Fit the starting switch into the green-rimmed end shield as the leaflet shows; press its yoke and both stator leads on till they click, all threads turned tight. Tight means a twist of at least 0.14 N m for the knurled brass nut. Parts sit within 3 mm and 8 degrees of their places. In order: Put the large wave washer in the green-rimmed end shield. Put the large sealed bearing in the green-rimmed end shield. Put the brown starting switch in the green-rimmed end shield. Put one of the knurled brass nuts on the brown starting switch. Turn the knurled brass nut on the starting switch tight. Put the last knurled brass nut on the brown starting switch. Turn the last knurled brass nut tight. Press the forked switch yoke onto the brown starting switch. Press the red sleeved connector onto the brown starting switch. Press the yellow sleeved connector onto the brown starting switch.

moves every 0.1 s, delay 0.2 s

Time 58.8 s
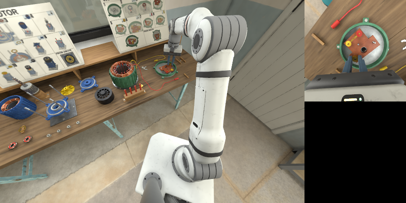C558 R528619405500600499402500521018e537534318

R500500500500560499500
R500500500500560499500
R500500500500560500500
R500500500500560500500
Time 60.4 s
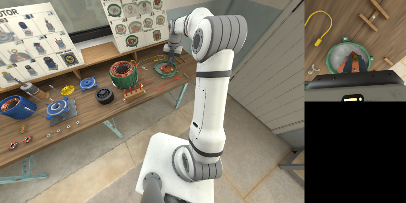C558 R528619405500600499592500461018e537534318

R501500500500561499500
R501500500500561500500
R501500500500560500500
R501500500500560499500
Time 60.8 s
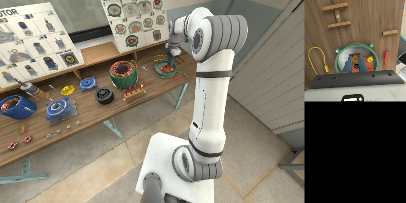C558 R528619405500600500533500406018e537534318

R501500500500560499500
R501500500500560499500
R501500500501560499500
R501500500500557499510
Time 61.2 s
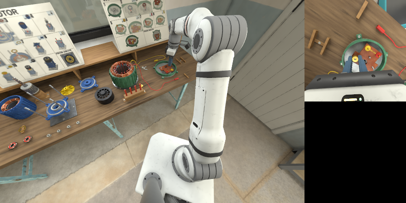C558 R528619405500600499452499412018e537534318

R501500500500537499507
R500500500500516499500
hold
R499500499500496500500
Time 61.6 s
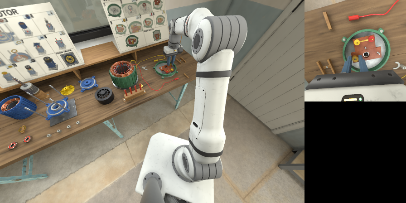C558 R528619405500600499406499466026e537534318

R501500499500477500500
R501500500500458501500
R500499500500446501500
R500500500500443500500
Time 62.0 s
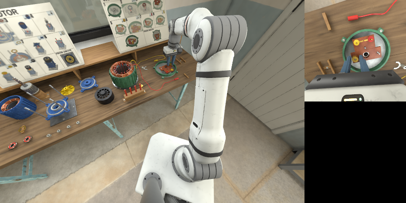C558 R528619405500600499409500458025e537534318

R499500500500443500500
R500500500500443500500
R500500500500443501500
R500499499500443501500
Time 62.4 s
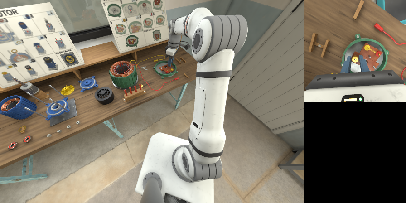C558 R528619405500600500463500407025e537534318

R500500500499443500500
R500500500499443500500
R500500500500443500500
R500499500500444501500
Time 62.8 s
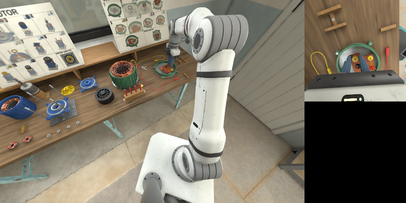C558 R528619405500600500540500408025e537533318

R500499500500444500500
R500500500500443500500
R500500499500443500500
R500500499500443500500
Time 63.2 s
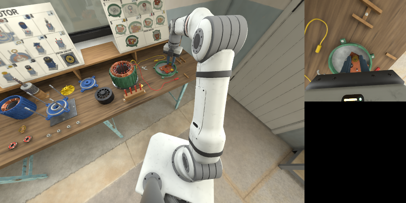C558 R528619405500600500593500464025e537534318

R500500500499443500500
R500500500499443500500
R500500500500443500500
R500500500500443501500
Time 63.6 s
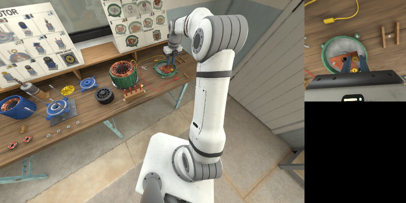C558 R528619405500600500591500541025e537533318

R500499500500443501500
R500500500500443500500
R500500500500443500500
R500499500500444500500
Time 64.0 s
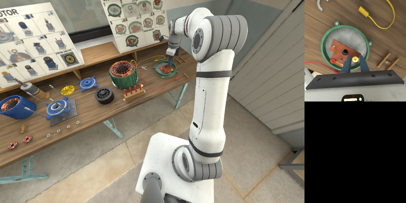C558 R528619405500600500535501594025e537534318

R500500500500444500500
R500500500500443500500
R500500500500443500500
R500500500500447500500
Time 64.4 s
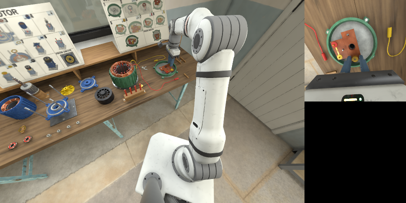C558 R528619405500600500459500591025e537534318

R500499499500465500500
R500499499500485500500
hold
R500500500500500500475
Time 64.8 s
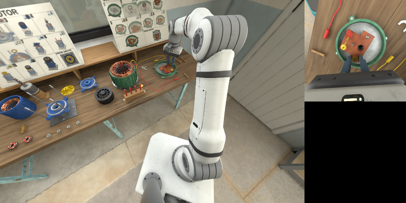C558 R528619405500600500410500544025e537533318

R500500500
hold
hold
hold
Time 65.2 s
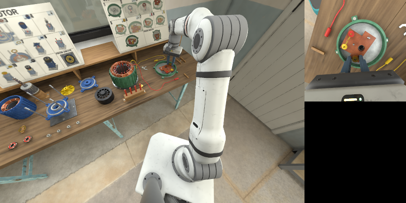C558 R528619405500600500409500542020e537533318

hold
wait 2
R500500500500522500500
R500500500500544500500
R500500500500556500500
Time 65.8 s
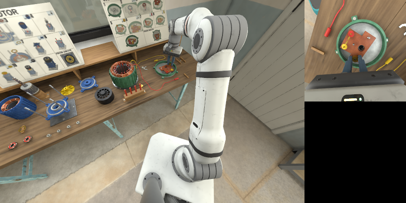C558 R528619405500600500410500543018e537533318

R500500500500557500500
R500500500500557500500
R500500500500557500500
R500500500500557500500
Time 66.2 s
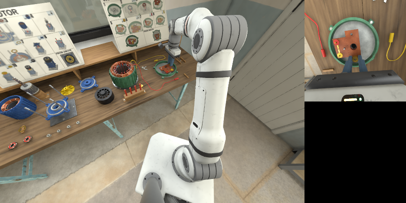C558 R528619405500600500465500594018e537534318

R500500500500557499500
R500500500500557499500
R500500500500557499500
R500500500501557500500
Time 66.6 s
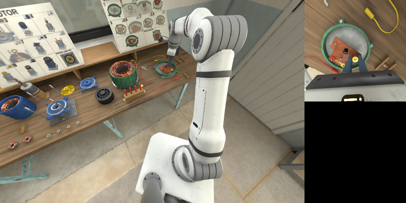C558 R528619405500600499542501591018e537534318

R500500500501557499500
R500500500500557499500
R500500500500556500500
R500500500500556500500
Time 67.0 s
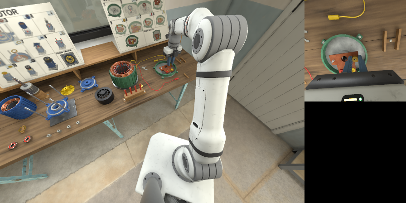C558 R528619405500600500594500534018e537534318

R500500500500557500500
R500500500500557499500
R500500500500557499500
R500500500500557499500
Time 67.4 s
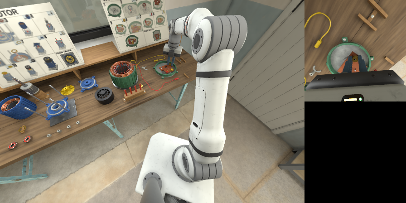C558 R528619405500600499591500458018e537534318

R500500500501557500500
R500500500501558499500
R500500500500496500500
hold
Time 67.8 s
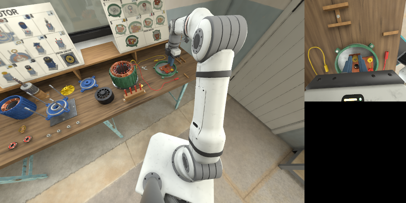C558 R528620405500600500535500406018e537534318

hold
hold
hold
R500500500500499500510
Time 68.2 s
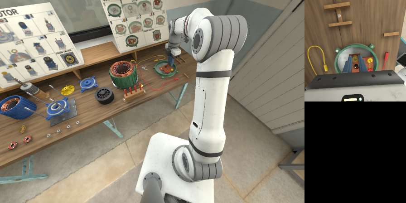C558 R528620405500600500547500411018e537534318

R500500500500499500509
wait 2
R500499500
R499495499500499500500
R497489499500498500500
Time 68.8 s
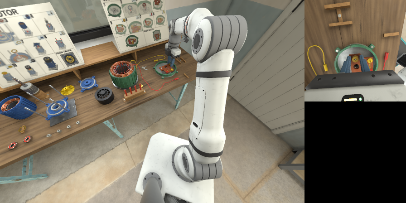C558 R528620405500600500547500412027e537534318

R491483496501491501500
R484479493502483503500
R475481488504473505500
R469486485505464506500
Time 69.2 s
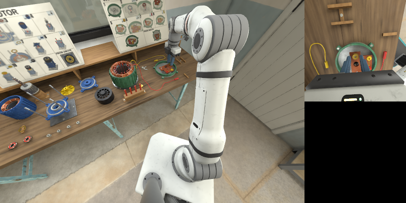C558 R526616405499600500551500414027e537533316

R466494483505458506500
R468498483506455506500
R471500482506455505500
R474500481507455505500
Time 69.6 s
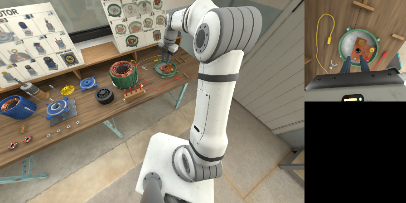C558 R515610399491600504584510446027e535527309

R475501480507455505500
R476501479508455505500
R477501479508455504500
R477501479508455504500
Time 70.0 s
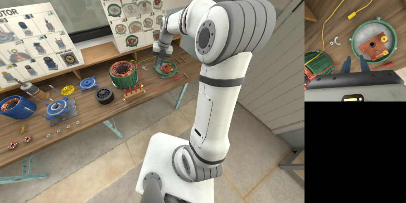C558 R504611392481598505598518507027e533524303

R478502480508455505500
R478502479509455505500
R478502477509455505500
R477503475509455506500
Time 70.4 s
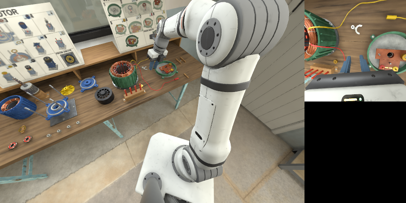C558 R495611383473596502574519564027e532522299

R478506472508455506500
R478507470509455507500
R480507468508459507500
R482507469507464507500
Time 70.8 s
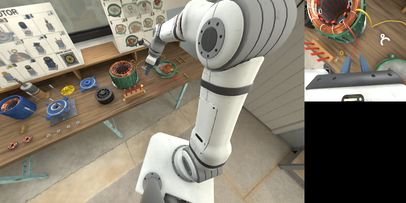C558 R486613373467594495520513597027e531521295

R486506475505473506500
R490505483503482504500
R495503491501491502500
R498501497500496501500
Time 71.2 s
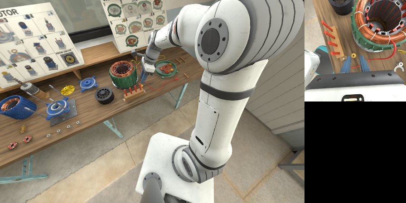C558 R479616361463592487470502595027e530519293

hold
R501499500500500500500
hold
hold
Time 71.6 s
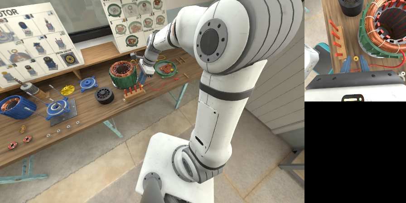C558 R478617359462591484462500592027e529519292

hold
R500507500
R500515500500501500500
R500522501
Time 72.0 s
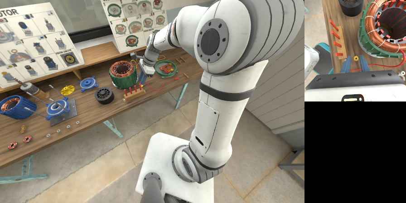C558 R478617359462591484462500593027e529519292

R500523500
R500518500
R500511500
hold
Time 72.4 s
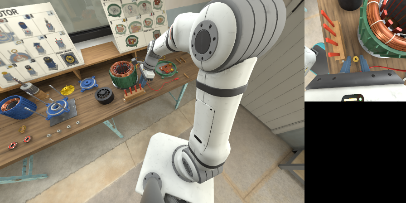C558 R478625359462591484463501593027e528521295

hold
R500500500
R500500500500500500473
hold
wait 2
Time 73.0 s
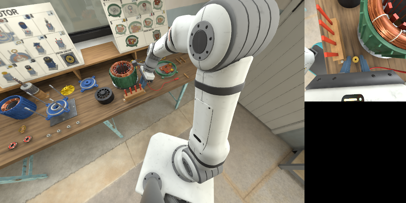C558 R478627359462591485463500593027e527522297

hold
hold
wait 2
R500494500
R502486501
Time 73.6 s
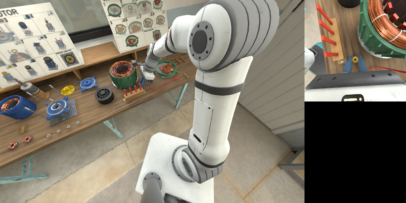C558 R478627359462591484463501593018e528522297

R506475506
R512468513
R521467523
R529473532
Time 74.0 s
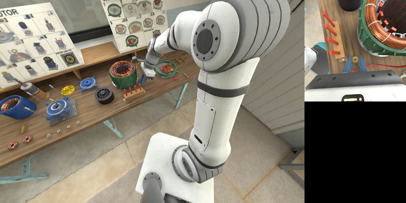C558 R480620361462591485463500593018e529521295

R536484540
R541494545
R542500546
R541502545
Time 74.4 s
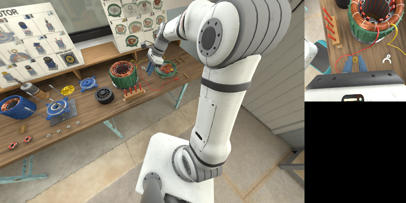C558 R491611374462591484463501593018e532522299

R535504539
R529506531
R519507521
R511506512
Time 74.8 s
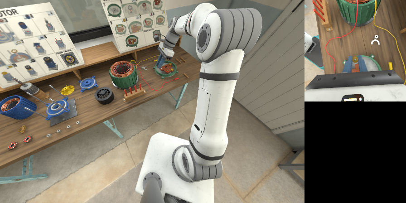C558 R506612391462591484463501593018e537529312

R505504505
hold
hold
hold
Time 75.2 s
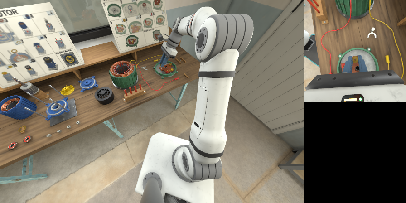C558 R511614396462591484463500593018e539533317

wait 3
R500500500
R500501500
R500503500
R500504500
R500505499
R500505499
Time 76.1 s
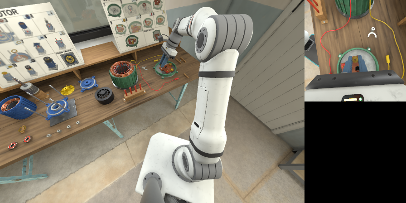C558 R511615396462591484463500593018e539533317

R500505500
R500505500
R500505500
R500504499
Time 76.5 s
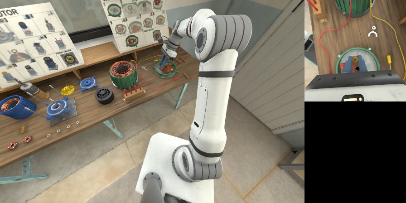C558 R511617396462591485463500593018e539533318

R500502500500500500510
R500501500500500500507
hold
hold
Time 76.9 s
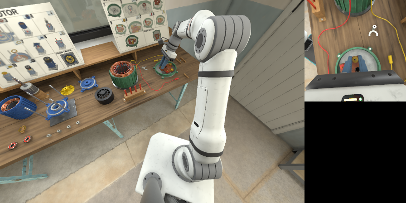C558 R511618396462591484463501593024e539534318

R500499500501500497500
R500499500503500493500
R500500500505500489500
R501500500506500486500
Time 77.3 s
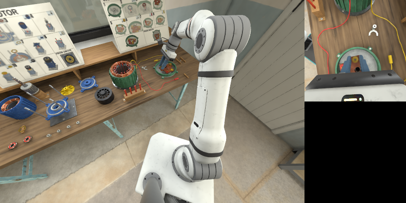C558 R511618396464592485463501593025e539534318

R501500501506500484500
R501500501507501482500
R501500501506501483500
R501499500506500486500
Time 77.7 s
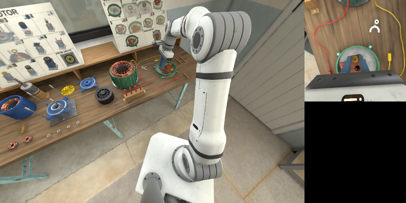C558 R511618396483598493463500593025e535531314

R501499500504500491500
R501500500
hold
hold
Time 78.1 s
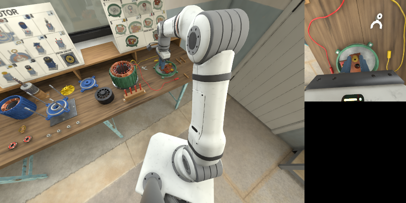C558 R512618396500600500464500593025e531529311

hold
hold
hold
R501501500500499500475
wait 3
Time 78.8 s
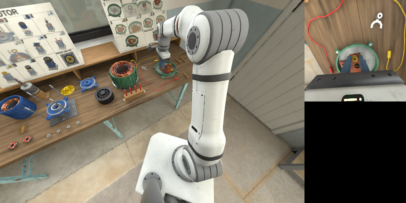C558 R512619396500600500463500593025e531529311

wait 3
R500500500
R500501500
hold
hold
R500502500500522500500
R500502500500543499500
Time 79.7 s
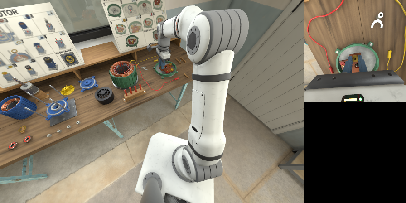C558 R512619396500600500463500593018e531529311

R500502500500555499500
R500501500500556500500
R500501501501557500500
R500501501501557500500
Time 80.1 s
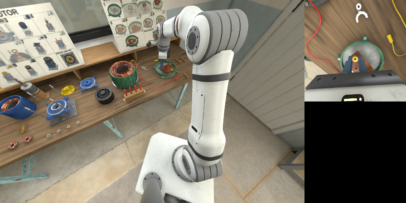C558 R512619396500600500518500598018e531529312

R500501501501556500500
R500501501501556500500
R500501501501556499500
R500501501501557499500
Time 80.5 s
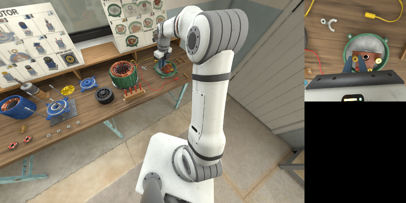C558 R512619396500600500582500558018e531529312

R500501501501557500500
R501501501501556500500
R501501501501556500500
R501501501501556499500
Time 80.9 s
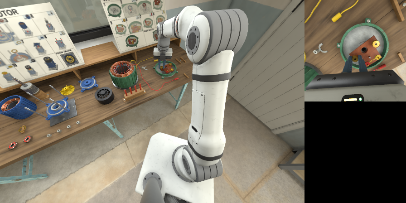C558 R512619396500600500599500484018e531529312

R501501501501557499500
R501501501501557499500
R501501501501556500500
R501501501501556500500
